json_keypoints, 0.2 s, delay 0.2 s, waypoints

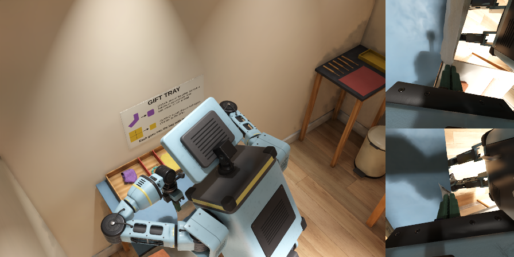R 249 -71 149, -32 6 -94, -93 16 33, 3. L 287 143 147, -32 6 -95, -93 17 32, 2. Base. Camera -337 756 1623, 44 -52 -73, -78 -62 -3
{"right": {"points": [287.7, -78.0, 262.1, 259.4, -73.0, 145.0, 238.4, -69.3, 152.4]}, "left": {"points": [325.0, 136.3, 260.9, 276.7, 144.9, 150.9, 297.3, 141.1, 143.8]}, "base": [0.0, 0.0, 0.000]}

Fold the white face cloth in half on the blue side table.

{"right": {"points": [287.7, -78.4, 262.1, 261.0, -73.6, 144.4, 236.9, -69.4, 152.9]}, "left": {"points": [325.0, 135.9, 261.0, 275.6, 144.7, 151.3, 298.3, 140.6, 143.4]}, "base": [-3.6, -4.5, -0.123]}
